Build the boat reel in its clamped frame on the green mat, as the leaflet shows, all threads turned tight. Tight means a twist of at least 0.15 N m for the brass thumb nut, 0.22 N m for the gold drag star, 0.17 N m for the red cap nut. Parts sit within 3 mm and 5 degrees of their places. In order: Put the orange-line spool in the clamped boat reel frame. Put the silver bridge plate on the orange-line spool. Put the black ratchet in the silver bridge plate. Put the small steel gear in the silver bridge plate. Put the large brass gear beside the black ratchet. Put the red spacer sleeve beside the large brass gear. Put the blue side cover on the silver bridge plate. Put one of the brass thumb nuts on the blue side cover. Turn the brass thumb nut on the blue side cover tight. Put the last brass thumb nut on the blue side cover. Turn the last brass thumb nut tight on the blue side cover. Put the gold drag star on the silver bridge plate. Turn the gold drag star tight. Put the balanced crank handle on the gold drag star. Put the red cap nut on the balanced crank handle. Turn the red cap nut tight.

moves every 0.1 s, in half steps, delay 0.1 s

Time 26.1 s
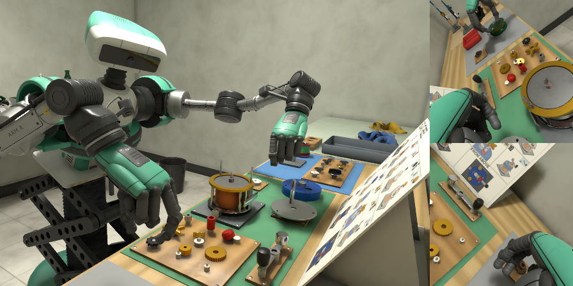C515 R476563358500600501596500470038t515520625i524574625m506573625r490540566l478539559e382556383 L544558435499600498546502589011t517472607i517434608m506457574r490460566l478461559e514537520

L533542502
L511530500
L502514501
hold
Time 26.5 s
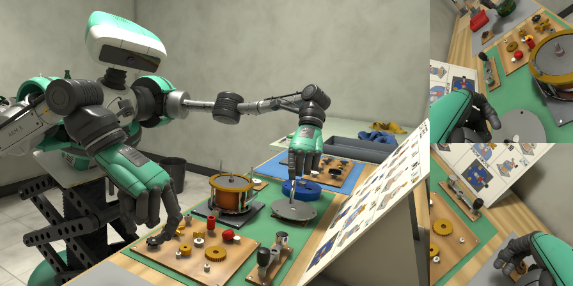C515 R476563358500600501596500470038t515520625i524574625m506573625r490540566l478539559e382556383 L554566435500600499540501592011t517472607i517434608m506457574r490460566l478461559e513538517

hold
hold
L502512501
L504526500
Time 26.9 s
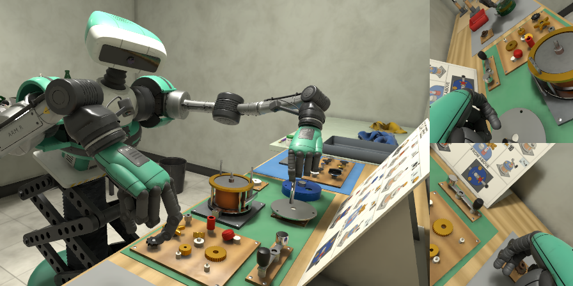C515 R476563358500600501596500470038t515520625i524574625m506573625r490540566l478539559e382556383 L554567435501600499540501592011t517472607i517434608m506457574r490460566l478461559e513538517

L504530501
L500524500
L500512500
hold
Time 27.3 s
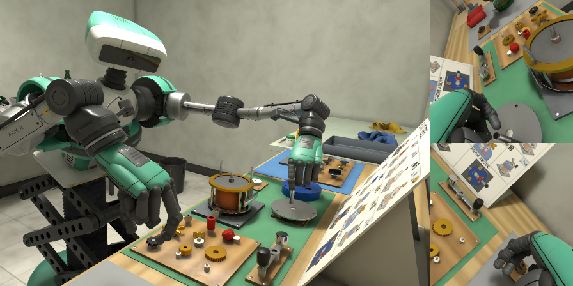C515 R476563358500600501596500470038t515520625i524574625m506573625r490540566l478539559e382556383 L554573435501600499540501592011t517472607i517434608m506457574r490460566l478461559e513541518

hold
Lt500499500i500503500
Lt500497500i501505500
Lt500497500i501505500
Lt500497500i501506500
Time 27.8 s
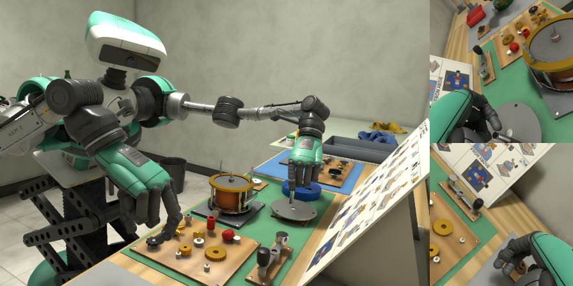C515 R476563358500600501596500470038t515520625i524574625m506573625r490540566l478539559e382556383 L554573435501600499540501592008t517470607i518437608m506457574r490460566l478461559e513541518

Lt500497500i500505500
Li500505500
Lt500497500i500506500
Lt500497500i501506500
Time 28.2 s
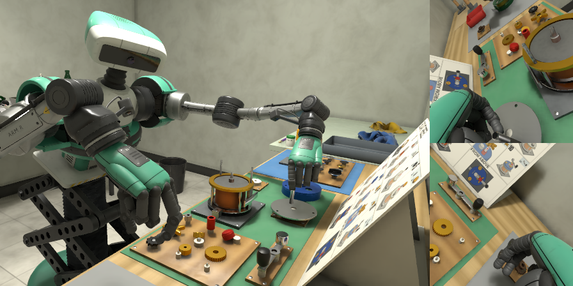C515 R476563358500600501596500470038t515520625i524574625m506573625r490540566l478539559e382556383 L554573435501600499540501592002t517467607i518443608m506457574r490460566l478461559e513541518

Li500500499
Lt501495497i501505496m500499499r500500499l501500499
Lt501489493i502511492m500500497r500500497l501500497
Lt502485490i503516489
Li502515490m500500497r500500497
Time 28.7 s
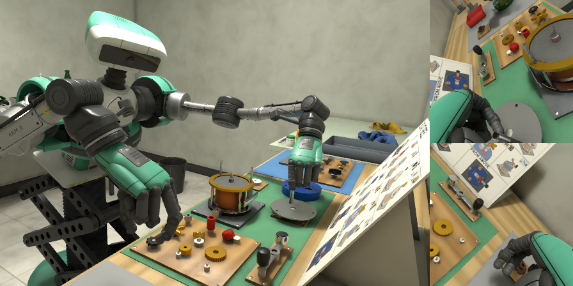C515 R476563358500600501596500470038t515520625i524574625m506573625r490540566l478539559e382556383 L554573435501600499540501592000t518465606i520445608m506456573r490460565l479461558e513541518

Lt502485491i500516490m500500497r500500497l501500498
Lm500500497l501499498
L500494500m500500497r500500497l500499498
L500488500m500500497r500500497l500500498
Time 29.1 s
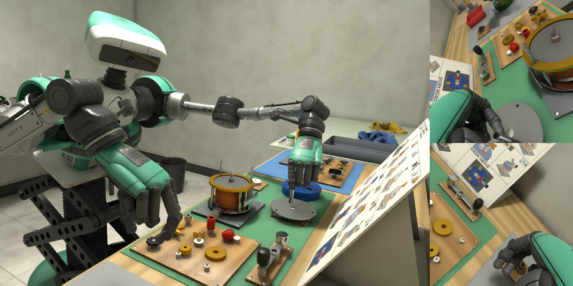C515 R476563358500600501596500470038t515520625i524574625m506573625r490540566l478539559e382556383 L554573435501600499540501592000t516465606i519446608m506457569r490460561l479461555e513541518

L499482502
L499478502m500500497r500499497l500499498
L500474500
L498472499
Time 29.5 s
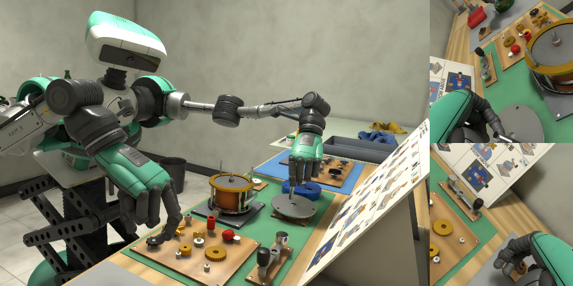C515 R476563358500600501596500470038t515520625i524574625m506573625r490540566l478539559e382556383 L554570436501600499540501592000t517465606i519446608m507457566r490460558l479460553e513540517

L498482499m500499498r500499499l500499499
hold
hold
L498478499500488500500m500499499r499499499e509490523
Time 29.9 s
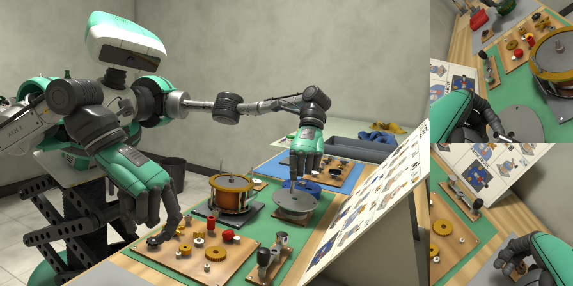C515 R476563358500600501596500470038t515520625i524574625m506573625r490540566l478539559e382556383 L554567435501600499540501592000t517465606i519446608m507456563r490458557l478458551e512538516

L494456500501472498500e518490543
L489436500501454498500e519488552
L484422498498444499500e516480549
L474424494499440497500e511472545
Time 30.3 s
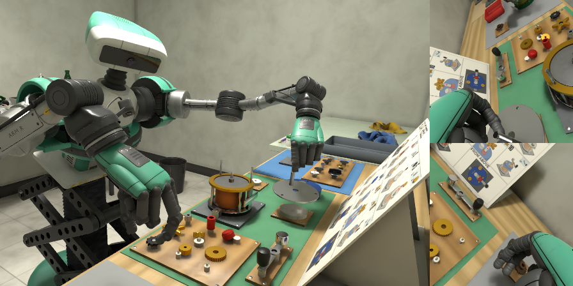C515 R476563358500600501596500470038t515520625i524574625m506573625r490540566l478539559e382556383 L553559435502600500521500598000t517465606i519446608m507455563r490458556l478458551e515536523

L468440494499438497500
L464458493498436499500
L464470495498436499500
L458480493499438497500
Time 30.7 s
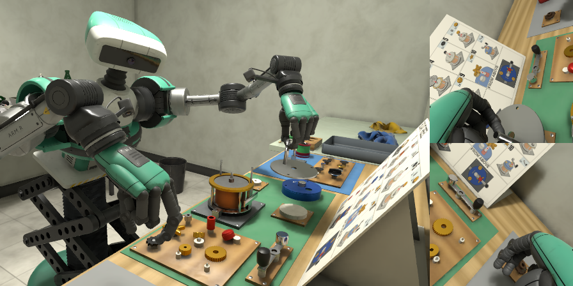C515 R476563358500600501596500470038t515520625i524574625m506573625r490540566l478539559e382556383 L547546434503600500475501597000t517465606i519446608m507455563r490458556l478458551e517530532

L453486493499438497500
L450492492499436497500e489468483
L450494492499436497500e485466471
L448492491499438497500e481468461
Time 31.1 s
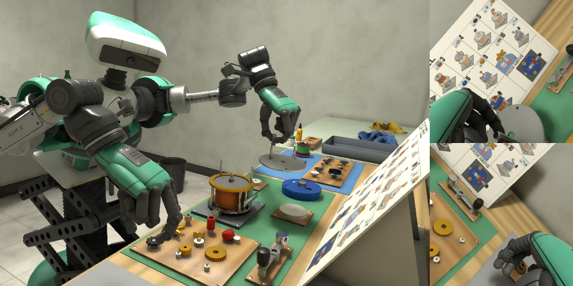C515 R476563358500600501596500470038t515520625i524574625m506573625r490540566l478539559e382556383 L537543433504600500434502575000t517465606i519446608m507455563r490458556l478458551e516524531

L450494492498438499500e477472448
L448492491498438499500
L448494491499438497500e463466439
Re500502500 L448494491499438497500e450448440
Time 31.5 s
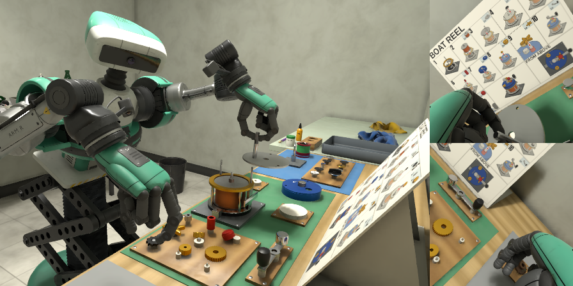C515 R476563358500600501596500470038t515520625i524574625m506573625r490540566l478539559e382556383 L526542431505600501407504537000t517465606i519446608m507455563r490458556l478458551e511519521

L450494492499436497500e440440443
L453494493499436497500e431442439
L457498494499438497500e434464438
L467502496499438497500e442490439
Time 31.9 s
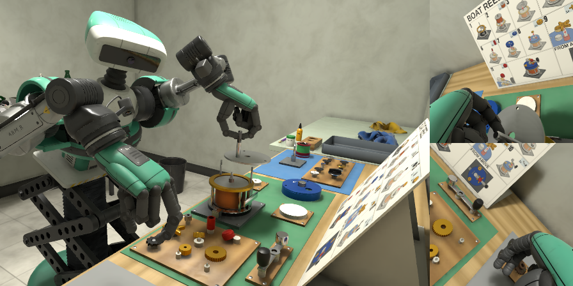C515 R476562358500600500596500470038t515520625i524574625m506573625r490540566l478539559e382556383 L515542429505600502401506490000t517465606i519446608m507455563r490458556l478458551e499507509

L478506496499442497500e442494444
L485510499499458497500e456494464
R499498502498498499500 L491514501499476497500e476498480
L496510500501490498500e487500489
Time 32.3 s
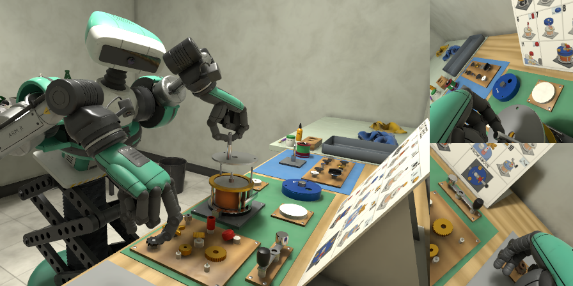C515 R476563358500600501596500470038t515520625i524574625m506573625r490540566l478539559e382556383 L510544428506600504413507451000t517465606i519446609m507455563r490458556l478458551e488505498

R500498500500500500500
L500498500500500500500
hold
hold
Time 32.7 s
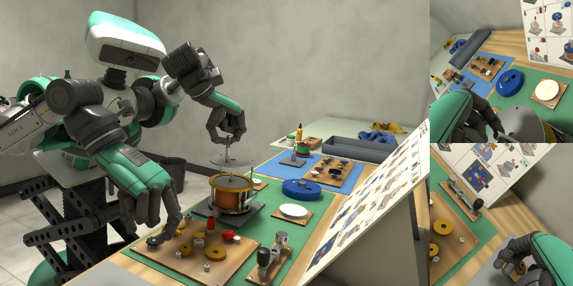C515 R476563358500600500596500471038t515520625i524574625m506573625r490540566l478539559e382556383 L509545428506600504416507447000t517465606i519446609m507455563r490458556l478458551e486505497

L501506503503502503500
L501512503505502504500
L501512503503502503500
L499508502
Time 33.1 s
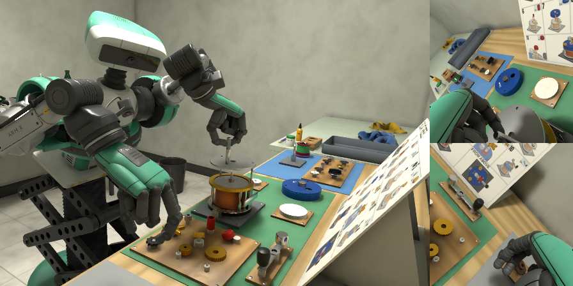C515 R476563358500600500596500471038t515520625i524574625m506573625r490540566l478539559e382556383 L510547428504600506415507448000t517465606i519446608m507455563r490458556l478458551e486506497

L499508502
L499508502
hold
L500500500
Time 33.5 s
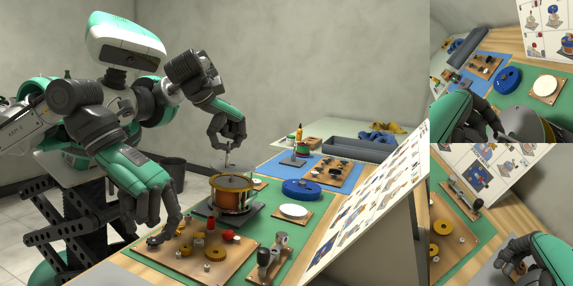C515 R476563358500600500596500471038t515520625i524574625m506573625r490540566l478539559e382556383 L510549429504600506415506448000t517465606i519446608m507455563r490458556l478458551e487506497

hold
hold
L497514501
L497528501e515520501
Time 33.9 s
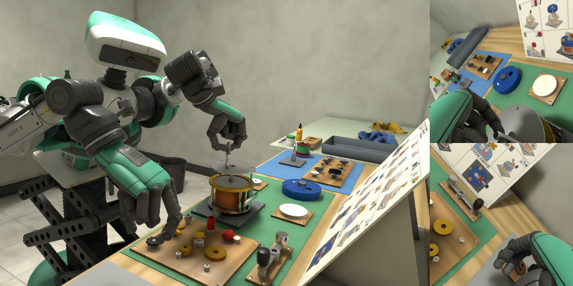C515 R476563358500600500596500471038t515520625i524574625m506573625r490540566l478539559e382556383 L510550429504600506415506448000t517465606i519446608m507455563r490458556l478458551e487507497

L499530502e517524500
L500526500t503485492i504515489r500499500e511520498
L500522500
L497518501
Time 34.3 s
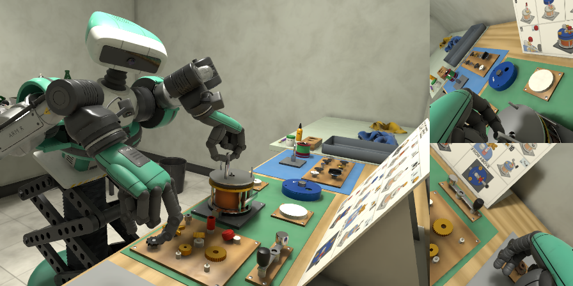C515 R476563358500600500596500471038t515520625i524574625m506573625r490540566l478539559e382556383 L510556428504600506415506448000t518465606i519446608m507455563r490457556l478458551e490511497

L499510502
hold
hold
R496502522500504500500 Lt502488494i503512492
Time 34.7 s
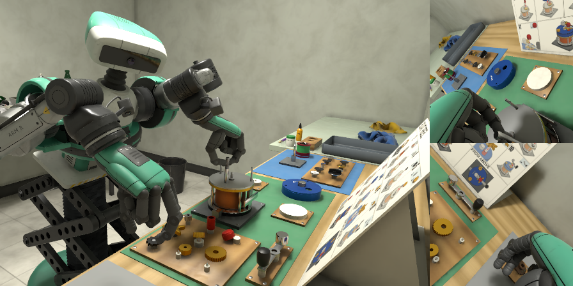C515 R476563358500600500596500471038t515520625i524574625m506573625r490540566l478539559e382556383 L510558429504600506415506448000t518465606i519446608m507455563r490457556l478458551e491512497

R490506548500512500500 Lt501496498i501504497
R486516576500522500500 Lt500501500i500499500
R483530594500528500500 Lt500502500
R481542600500526500500e464492505 Lt500502500i500498500
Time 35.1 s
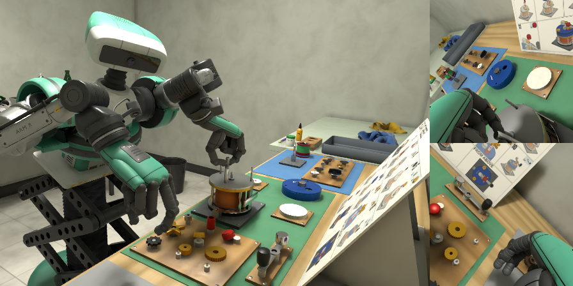C515 R474566371500600500592500460038t515520625i524574625m506573625r490540566l478539559e377556384 L510558429504600506415506448001t518466606i519445608m507455563r490457556l478458551e491512497

R483548590500522500500e473494505 Lt500503500i500498500
R491548558500514500500 Lt500506500i499493499m500501502r500501501l500501501
R496542528 L500496500t500506501i499492499m500501505r500500503l500500503
R498524510 L500480500t500502500m500501506r500501504l500501504
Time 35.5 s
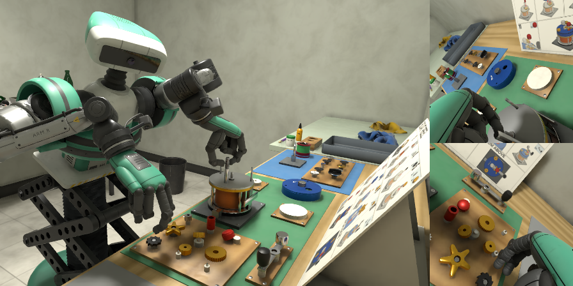C515 R471576387500600499585499448038t515520625i524574625m506573625r490540566l478539559e371556385 L510558429504600506415506448008t518470606i518440608m507455564r490457557l478459552e491512497

L503464503500504500500t500499500m500500506r500501503
L516458519499524502500m500500506r500503504l501502505
R500498500 L534462539498546506500m500500505r500502504l501502503e550458581
L556476562498548506500t500499500l501501503e564464608
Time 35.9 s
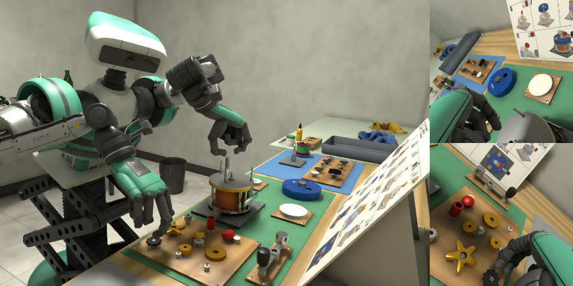C515 R471578387500600500585500448038t515520625i524574625m506573625r490540566l478539559e370556385 L512551431504600506409505459010t518471606i518435608m507456571r490460562l478460557e493509500

L570490580497540503500r500500502l500500502e564478619
L578500587497536501500m500500501r500500502e558494623
L577500589499534502500r500500502e548504627
L577502589499534502500e538516626
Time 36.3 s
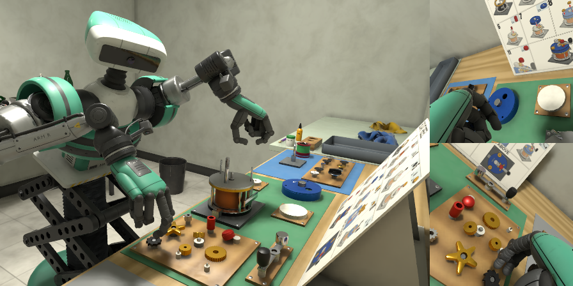C515 R471578387500600500585500448038t515520625i524574625m506573625r490540566l478539559e370556385 L527550448503600503401503489009t518470606i518435608m507456574r490460565l478461559e506503526

L579500590499534502500l501500500e526522628
L579502590499534502500e516530620
L577500589499536502500e507536616
L572508585499536504500e501544605
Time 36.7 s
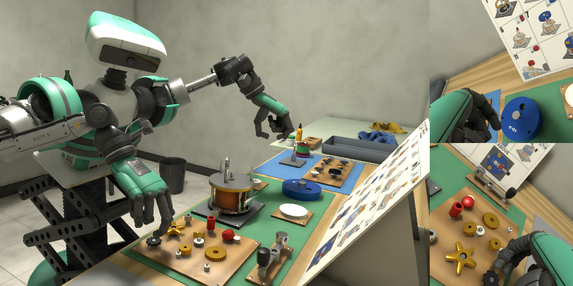C515 R471578387500600500585500448038t515520625i524574625m506573625r490540566l478539559e370556385 L544550467502600501401502516009t518470606i518435608m507456574r490460566l479461559e513508553

L567510577497536501500e492540593
L549516557497532501500
L530518535499528502500
L515512516500516500500
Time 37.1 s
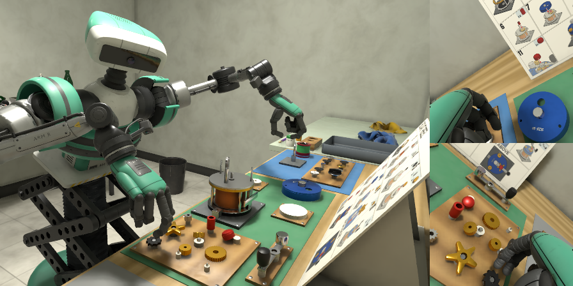C515 R471578387500600499585500448038t515520625i524574625m506573625r490540566l478539559e370556385 L557553482501600499408501540009t518470606i518435608m507456574r490460566l479461559e512517573

hold
hold
hold
R509510493502502501500
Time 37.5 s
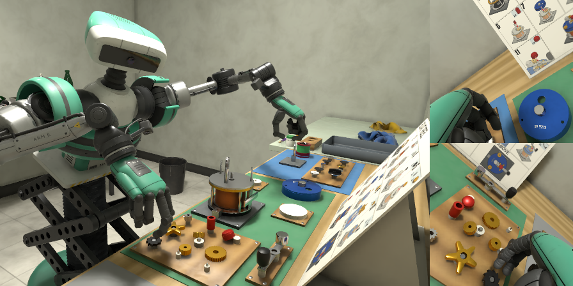C515 R471578387500600499585500448038t515520625i524574625m506573625r490540566l478539559e370556385 L558554483501600499410502545009t518470606i518435608m507456574r490460566l479461559e511519575

R518520487503504499500
R514526490503502499500
R503526497
R498516499
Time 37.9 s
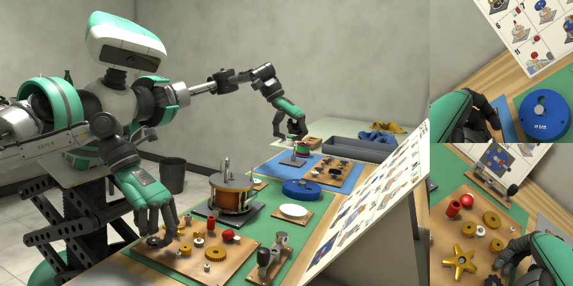C515 R474582385500600501585501447038t515520625i524574625m506573625r490540566l478539559e372558385 L558554483501600499410502544009t518470606i518435608m507456574r490460566l479461559e511519575

hold
hold
Rt500504500i500497500m500497500
Rt500506500i500495500m500495500
Rt500506500i500495500
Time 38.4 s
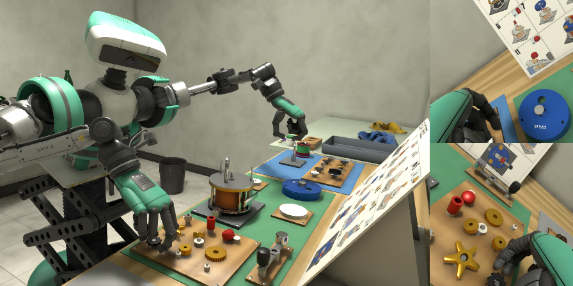C515 R473584385500600501585501447037t515521625i524573625m506573625r490540566l478539559e371558386 L558554483501600499410502544009t518470606i518435608m507456574r490460566l479461559e511519575

Rt500506500i500495500m500495500
Rt500505500i500495500m500495500
Rt500505500i500495500m500495500
Rt500500499i500497500m500495500
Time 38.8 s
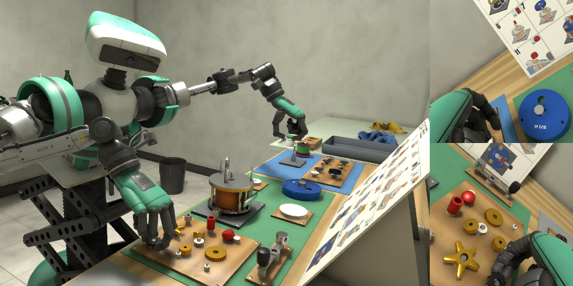C515 R473584385500600501585501447024t515528625i524567626m506566625r490540566l478539559e371558386 L558554483501600499410502544009t518470606i518435608m507456574r490460566l479461559e511519575

Rt500504498m500499499
Rt500509498i499497499m500498499r500500498l501501499
Rt501513497i499496498m500498498r500500497l501500497
Rt501509498i499496499
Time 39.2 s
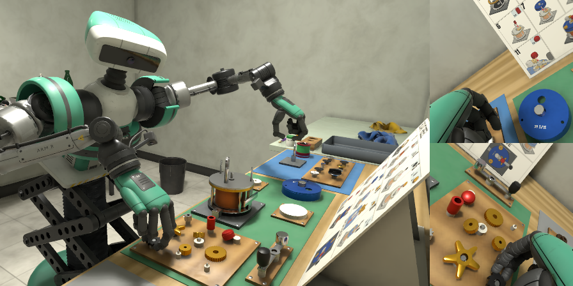C515 R473584385500600501585501447022t515528624i524565626m506565625r490540566l479539559e371558386 L558554483501600499410502544009t518470606i518435608m507456574r490460566l479461559e511519575

Rm500496499r500500497l501500497
R500498500m500496499r500500497l501501497
R500492500
R500486500r500500497l500500498
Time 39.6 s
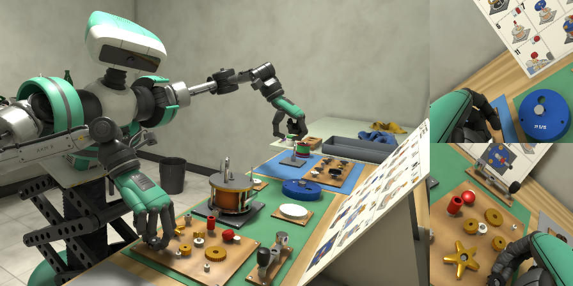C515 R473584385500600501585501447021t515530624i523566626m506565625r490540562l479539555e371558386 L558554483501600499410502544009t518470606i518435608m507456574r490460566l479461559e511519575

R500482500l500500498
R499480502
R499478502i500495498r500501498l500501498
R500476500
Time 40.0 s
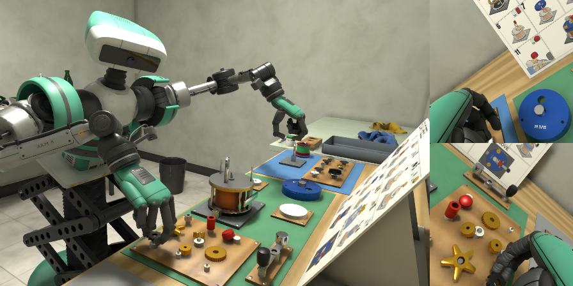C515 R473580385500600501585500447021t515530624i523566626m506565625r490540559l479540553e372558385 L558554483501600499410502544009t518470606i518435608m507456574r490460566l479461559e511519575

R500484500
Rr500501499l500501499
hold
hold
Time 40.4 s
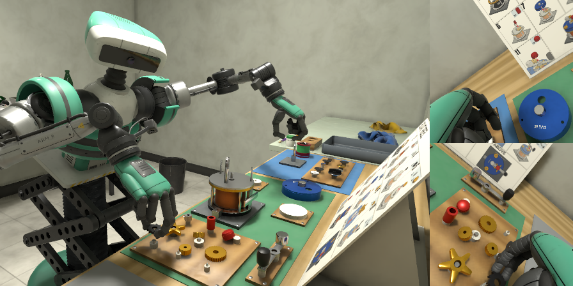C515 R473577385500600501585501447021t515529624i524565625m506565625r490541557l478541551e373558385 L558554483501600499410502544009t518470606i518435608m507456574r490460566l479461559e511519575

R509482510r499501499
R520462525
R538448547
R556440566
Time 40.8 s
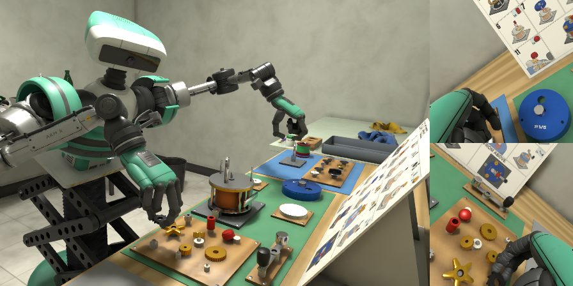C515 R477572389500600501585501447021t515529624i524565625m506565625r490542556l478541551e378559384 L558554483501600499410502544009t518470606i518435608m507456574r490460566l479461559e511519575

R567434581
R572434587e630474513 L499500502
R573436590t501509498i499495499m500496498r500501500e611436512
R571436589t501510498i499494499m500495498e594410512
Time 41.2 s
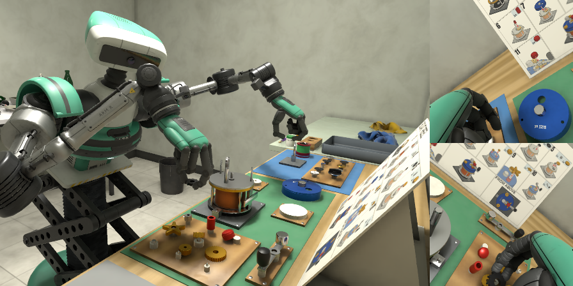C515 R492558407500600501585501447021t515529624i524565625m506565625r490542556l478541551e405559386 L558554483501600499410502544009t518470606i518435608m507456574r490460566l479461559e511519575

R571440585t501511497e582406521
R564452578503500499500e568416528
R547482556r500500499e545452523
R527512531
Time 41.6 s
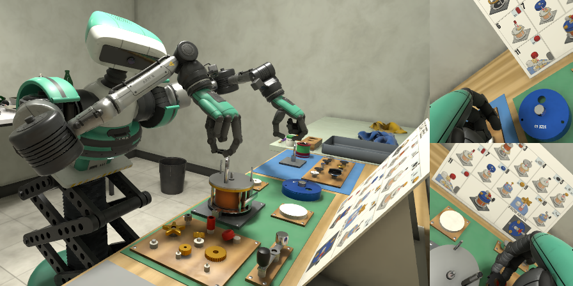C515 R506547424499600501584501446020t515530624i524565626m506564625r490543556l478541551e424540390 L558554483501600499410502544009t518470606i518435608m507456574r490460566l479461559e511519575

R510516512
Rt501507499i499495499m500497499
hold
hold
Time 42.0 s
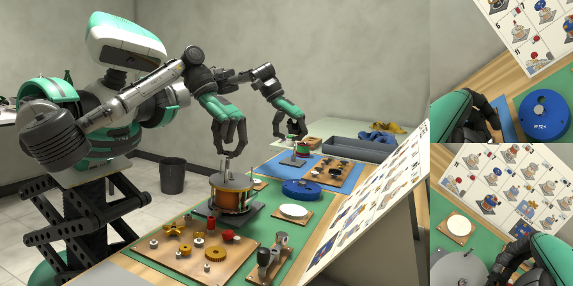C515 R509550427500600502584501446021t515529624i524565626m506564625r490543556l478541551e427539392 L558554483501600499410502544009t518470606i518435608m507456574r490460566l479461559e512519575

R499504497503500497500t501509498
R500508496
R500510496
R501508496501500498500
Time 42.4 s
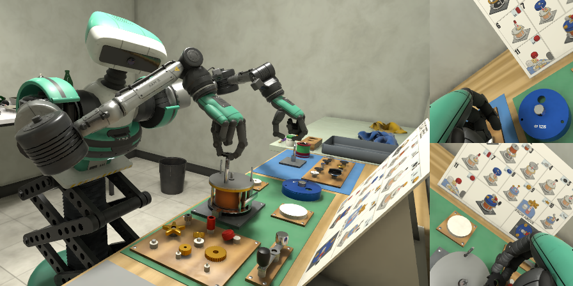C515 R509551426501600503584501446021t515529625i524565626m506564625r490543556l478541551e426540391 L558554483501600499410502544009t518470606i518435608m507456574r490460566l479461559e512519575

R501508498
R500506500
R499504502
hold
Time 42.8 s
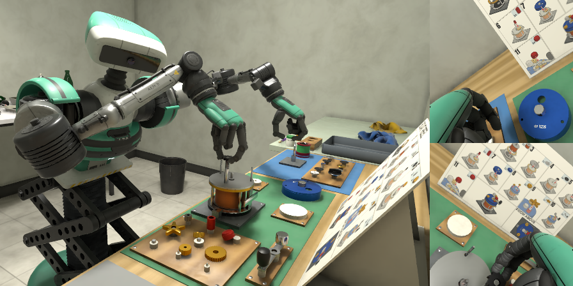C515 R509553426502600504584500446021t515529625i524565626m506564625r490543556l478541551e425541391 L558554483501600499410502544009t518470606i518435608m507456574r490460566l479461559e512519575

hold
hold
R498516499
R498534499
R500546500
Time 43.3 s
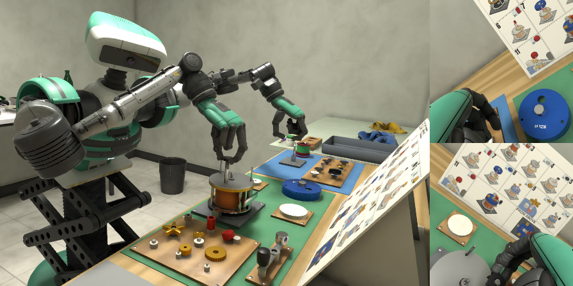C515 R509554426502600504584500446021t515529625i524565626m506564625r490543556l478541551e425542391 L558554483501600499410502544009t518470606i518435608m507456574r490460566l479461559e511519575

R500550500
R500542500
R497528501t501506499i499496499m500498500
R497514501t500502500i500499500m500499500
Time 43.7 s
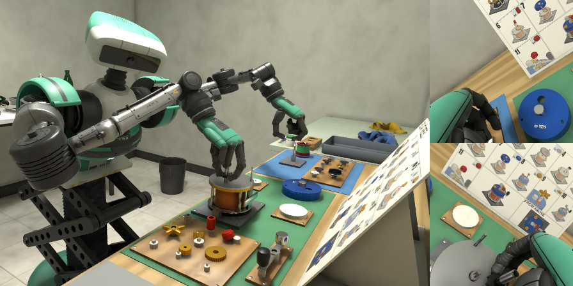C515 R509564426502600504584500446021t515529625i524565626m506564625r490543556l478541551e423547390 L558554483501600499410502544009t518470606i518435608m507456574r490460566l479461559e512519575

Rt500499500i500501500m500501500
R500500500t500499500i500501500
Rt500498500i500502500m500502500
Rt500497500i500503500m500502500
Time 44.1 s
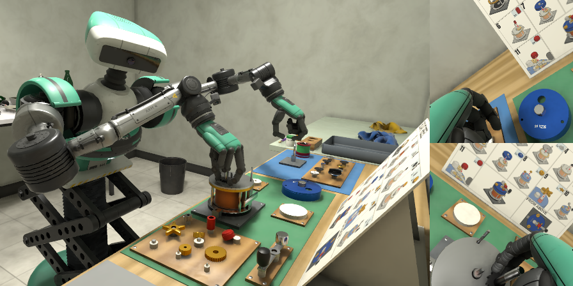C515 R509566426502600504584500446023t515528625i524567626m506566625r490543556l478541551e422548390 L558554483501600499410502544009t518470606i518435608m507456574r490460566l479461559e511519575

Rt500494500i500505500m500505500r500499501l500499501
Rt500494500i500503500r500497503l501498503
Rt500494500r500498506l501498505
Rt500496499m500502500r500499504
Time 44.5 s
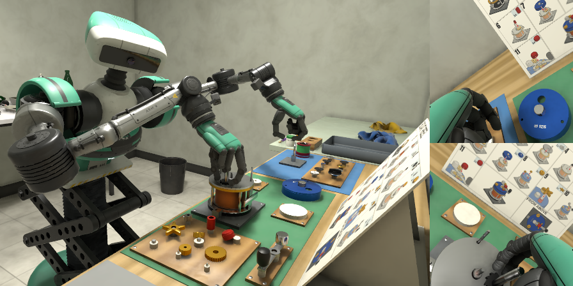C515 R509566426502600504584500446032t515524625i524571626m506570625r490541557l478540552e423548390 L558554483501600499410502544009t518470606i518435608m507456574r490460566l479461559e511519575

Rr500500503
Rt500500499r500500502l500500502
Rt500502500i500499499r500500502
Rr500500502l500500502
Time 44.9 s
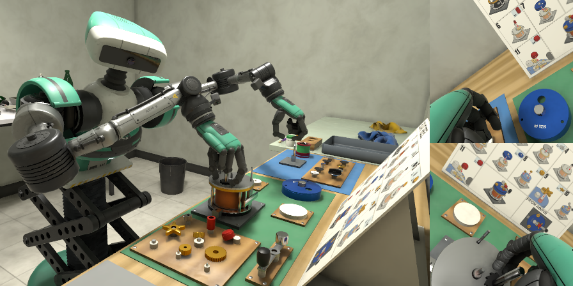C515 R509566426502600504584500446035t515521624i524571626m506571625r490540563l479539557e423548390 L558554483501600499410502544009t518470606i518435608m507456574r490460566l479461559e511519575

Rr500500502
R500494500t500501500m501501500r500500502l500500502
R500474500r500500502e504482501
R500450500t500502500i500499500m500498500e507470503
R496426499t500504500i500496500m500495500
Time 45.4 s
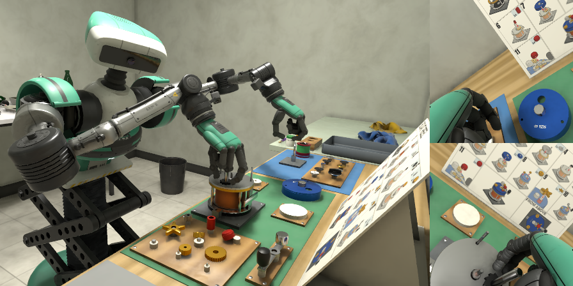C515 R509564426502600504584500446034t515523624i524570625m507572625r490540565l478539559e423547390 L558554483501600499410502544009t518470606i518435608m507456574r490460566l479461559e511519575

R486418491
R456440464497500501500t500501500i499500500m500499500
R424482435497500503500t500505499i499499500m500498499r500500499l501500499
R421536433497500503500t499499500i500501500m499500500r500500501l501500500
